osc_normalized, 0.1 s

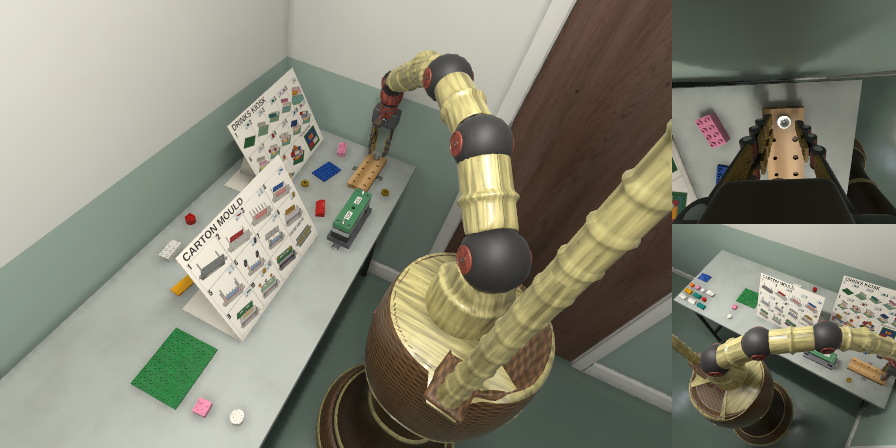R 555 -579 64, 0 0 -100, -99 -16 0, 37. Base. Camera 79 555 993, 31 -58 -75, -81 -57 11

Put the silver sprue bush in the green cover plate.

[-0.001, 0.001, -0.035, 0.000, 0.000, 0.000, 0.44, 0.000, 0.000, 0.000]
